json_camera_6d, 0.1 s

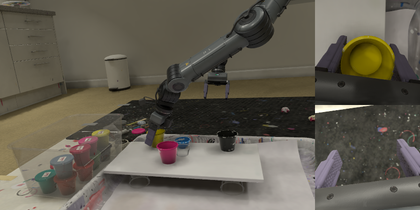R 292 -43 1293, -16 94 -30, -95 -6 30, 94. L -16 134 1036, -29 87 41, 45 -25 86, 68. Base. Camera 480, -10 -97 -24
{"right": {"position": [0.292, -0.043, 1.293], "rotation": [-0.267, -0.332, -0.905, -0.951, -0.064, 0.304], "gripper": 0.094}, "left": {"position": [-0.016, 0.134, 1.036], "rotation": [-0.847, -0.430, 0.313, 0.445, -0.253, 0.859], "gripper": 0.068}, "base": [0.000, 0.000, 0.000]}

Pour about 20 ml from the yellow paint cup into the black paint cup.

{"right": {"position": [0.292, -0.043, 1.293], "rotation": [-0.267, -0.332, -0.905, -0.951, -0.064, 0.304], "gripper": 0.094}, "left": {"position": [-0.017, 0.133, 1.036], "rotation": [-0.847, -0.429, 0.312, 0.444, -0.252, 0.860], "gripper": 0.064}, "base": [0.000, 0.000, 0.000]}
